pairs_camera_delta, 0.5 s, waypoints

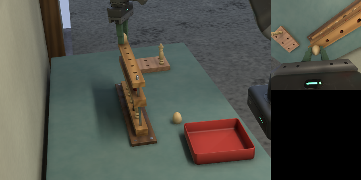R -43 -181 1556, 6 89 45, -37 44 -82, 28. Base. Camera 736, -6 -89 -44

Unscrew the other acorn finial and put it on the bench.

position x=+0 y=+1 z=+0 rotation rx=-4.4 ry=-60.7 rz=-30.2 grip=-12 | base forward=+0 left=+0 turn_left=+0.0
